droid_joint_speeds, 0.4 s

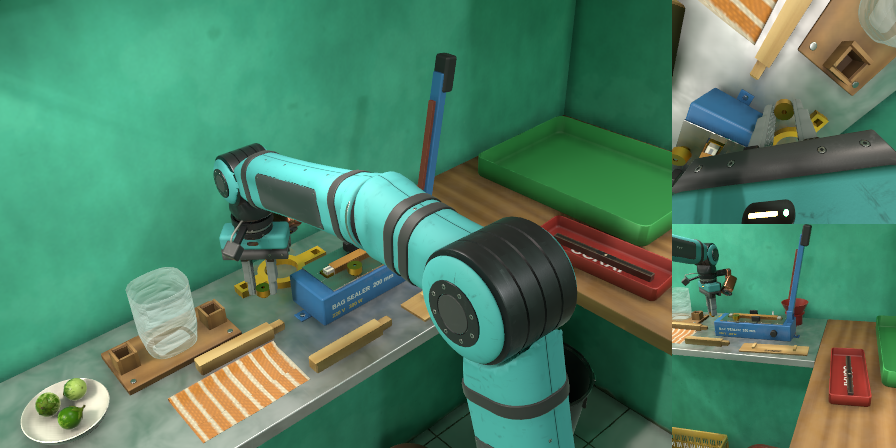R joints 26 10 95 0 75 38, 684 -297 901, 0 0 -100, 90 44 0, 26. Camera 29 486 1656, 45 -72 -53, -87 -49 -7

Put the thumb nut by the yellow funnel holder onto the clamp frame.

[0.27, -0.01, -0.31, 0.00, 0.32, -1.10, 0.82]
